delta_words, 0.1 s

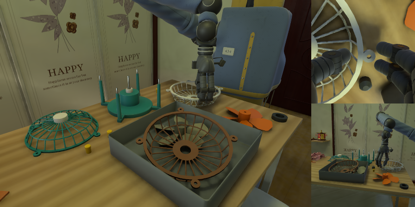R 196 326 756, 1 100 -9, 7 -9 -99, 38, tips 0 -31 177, 15 29 178, -15 29 178. Base. Camera 384, 0 43 90, 100 1 0

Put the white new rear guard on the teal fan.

R down 3 tipaway 0 open 1t500500500i500500500m500500500 B500500500
